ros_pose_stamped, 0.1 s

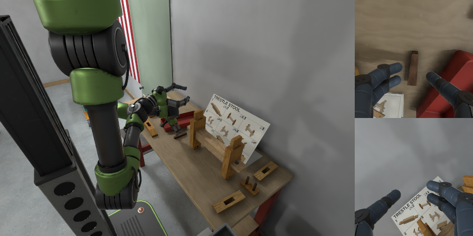R 445 -35 445, 93 -38 1, -32 -81 -49, 42, tips 0 -30 146, 12 29 147, -12 29 147. L 503 159 71, 26 0 -97, -1 100 0, 39, tips 0 29 145, 12 -27 147, -12 -28 146. Base. Camera 19 -649 833, 43 70 -57, 84 -54 -2
right_pose: {position: {x: 0.4453, y: -0.0347, z: 0.4445}, orientation: {x: -0.634, y: 0.304, z: -0.710, w: 0.045}}
right_gripper: {position: 0.0417}
right_thumb: {thumb_x: 0.0000, thumb_y: -0.0302, thumb_z: 0.1459}
right_index: {index_x: 0.0115, index_y: 0.0287, index_z: 0.1468}
right_middle: {middle_x: -0.0115, middle_y: 0.0285, middle_z: 0.1471}
left_pose: {position: {x: 0.5027, y: 0.1589, z: 0.0706}, orientation: {x: -0.006, y: 0.991, z: 0.001, w: 0.130}}
left_gripper: {position: 0.0388}
left_thumb: {thumb_x: 0.0000, thumb_y: 0.0285, thumb_z: 0.1454}
left_index: {index_x: 0.0115, index_y: -0.0270, index_z: 0.1467}
left_middle: {middle_x: -0.0115, middle_y: -0.0279, middle_z: 0.1462}
base: {forward: 0.0000, left: 0.0000, turn_left: 0.000}

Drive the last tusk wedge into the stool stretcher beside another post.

right_pose: {position: {x: 0.4455, y: -0.0348, z: 0.4446}, orientation: {x: -0.634, y: 0.304, z: -0.710, w: 0.044}}
right_thumb: {thumb_x: 0.0000, thumb_y: -0.0298, thumb_z: 0.1458}
right_index: {index_x: 0.0115, index_y: 0.0288, index_z: 0.1467}
right_middle: {middle_x: -0.0115, middle_y: 0.0286, middle_z: 0.1470}
left_pose: {position: {x: 0.5124, y: 0.1594, z: 0.0422}, orientation: {x: -0.012, y: 0.992, z: 0.000, w: 0.129}}
left_gripper: {position: 0.0323}
left_thumb: {thumb_x: 0.0000, thumb_y: 0.0231, thumb_z: 0.1449}
left_index: {index_x: 0.0115, index_y: -0.0231, index_z: 0.1462}
left_middle: {middle_x: -0.0115, middle_y: -0.0239, middle_z: 0.1462}
base: {forward: 0.0001, left: 0.0002, turn_left: 0.000}
